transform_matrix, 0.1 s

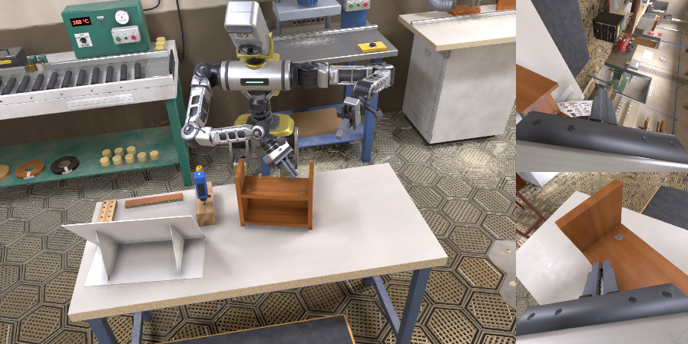R 443 177 193, 35 61 -71, 87 -50 0, 6. L 505 336 413, 84 -41 -36, 34 -13 93, 0. Base. Camera 1696 268 1194, -78 -14 -62, -12 99 -7
right matrix: 0.354 0.866 0.354 0.443 0.612 -0.501 0.612 0.177 0.707 0.000 -0.707 0.193; gripper: 0.006
left matrix: 0.426 0.340 0.838 0.505 0.904 -0.131 -0.406 0.336 -0.028 0.931 -0.363 0.413; gripper: 0.000
base: 0.000 0.000 0.000

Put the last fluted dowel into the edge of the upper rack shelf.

right matrix: 0.355 0.865 0.355 0.444 0.612 -0.502 0.611 0.177 0.707 0.000 -0.708 0.193; gripper: 0.021
left matrix: 0.426 0.340 0.838 0.505 0.904 -0.131 -0.407 0.336 -0.028 0.931 -0.363 0.413
